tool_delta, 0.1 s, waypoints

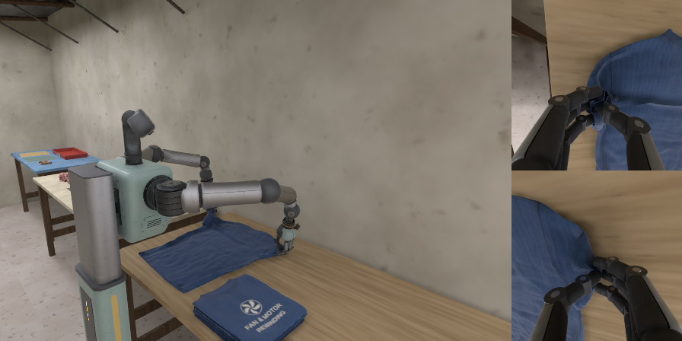R 132 768 1435, -18 97 17, 71 24 -67, 0, tips 0 -4 141, 23 4 144, 0 13 147, -23 3 143. L -256 713 1820, 15 99 -2, 70 -13 -71, 2, tips 0 6 142, 23 -1 144, 0 -14 147, -23 -2 144. Base. Camera 804, 0 24 97, 100 -1 0

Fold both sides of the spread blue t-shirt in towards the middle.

R500500500500500500501t500507496i500499499m500489496r500500501 L502545486506502500498t500490495i500501500m500512496r500501499 B500500500
